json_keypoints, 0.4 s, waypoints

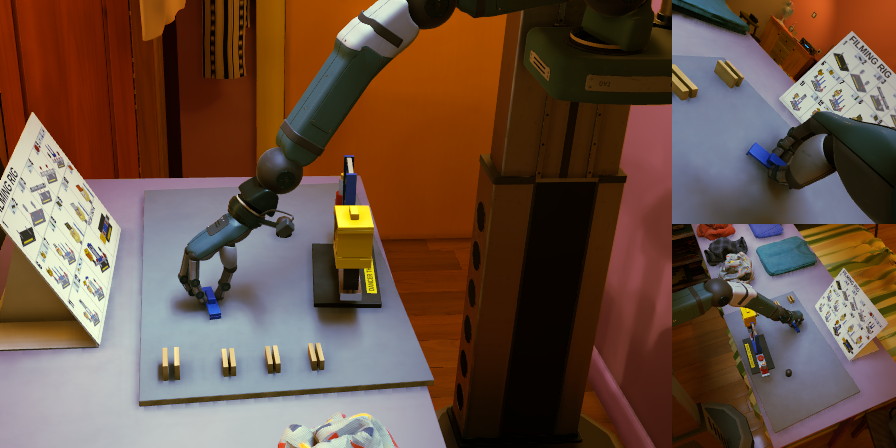R 229 -676 35, 4 -3 -100, 18 -98 4, 13, tips 15 33 125, 24 60 126, 7 62 125. Base. Camera 1613 -643 885, -88 11 -46, 11 99 4
{"arm": {"points": [224.3, -672.1, 155.3, 225.7, -660.1, 34.8, 231.7, -692.3, 36.1], "thumb": [15.3, 33.0, 124.6], "index": [23.8, 59.6, 125.8], "middle": [6.5, 61.9, 125.0]}, "base": [0.0, 0.0, 0.000]}

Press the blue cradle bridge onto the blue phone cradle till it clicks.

{"arm": {"points": [224.1, -672.1, 155.3, 226.2, -662.6, 34.9, 231.2, -689.7, 36.0], "thumb": [15.1, 36.2, 123.9], "index": [24.1, 55.5, 125.3], "middle": [6.6, 59.9, 124.4]}, "base": [0.2, 0.0, 0.000]}
